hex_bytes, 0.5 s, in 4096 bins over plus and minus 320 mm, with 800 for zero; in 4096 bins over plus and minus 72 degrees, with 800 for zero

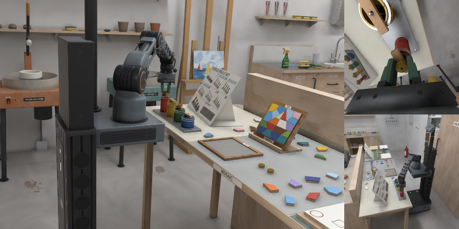R -14 440 2105, 0 100 0, -99 0 -14, 25. Base. Camera 1426, 1 27 96, 100 -5 0

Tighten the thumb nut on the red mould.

7FF8027FC80580517E93C800800800
